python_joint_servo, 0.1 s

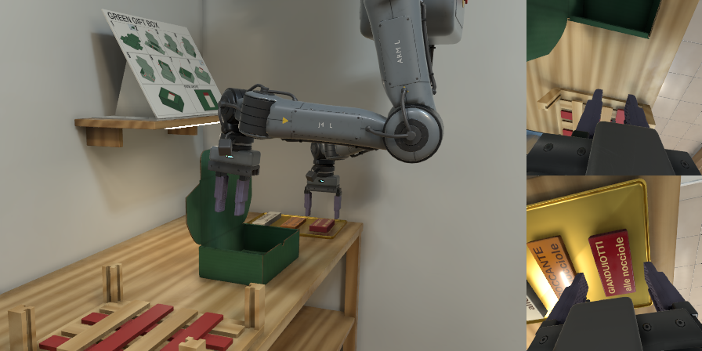R joints -7 -7 32 88 12 -79 43, 311 -422 852, 0 0 -100, -100 -4 0, 83. L joints -19 -3 2 120 -38 -98 -55, 322 214 996, 8 6 -100, -100 -1 -8, 34. Torso joints 656. Base. Camera -170 1205 1241, 38 -91 -16, -92 -39 1
right.servo_j([-0.116, -0.119, 0.567, 1.543, 0.203, -1.379, 0.756])
right.gripper.move(0.083)
left.servo_j([-0.335, -0.045, 0.038, 2.096, -0.662, -1.702, -0.951])
left.gripper.move(0.034)
torso.move(0.656)
base.move(0.000, 0.000, 0.000)

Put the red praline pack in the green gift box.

right.servo_j([-0.102, -0.119, 0.581, 1.487, 0.186, -1.333, 0.743])
right.gripper.move(0.079)
